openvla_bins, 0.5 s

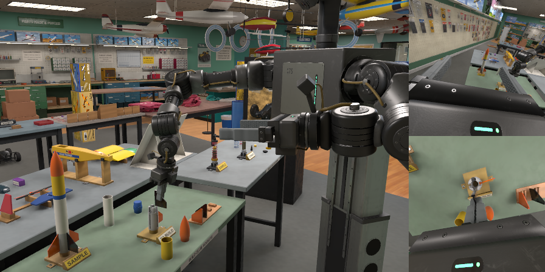R -165 228 1283, -19 93 31, 48 -19 85, 1. L 63 -13 663, -91 -2 41, 41 -16 90, 110. Base. Camera 668, 0 -98 -22

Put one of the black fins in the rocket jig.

129 148 133 128 129 128 1 128 128 128 128 128 128 255 128 128 128
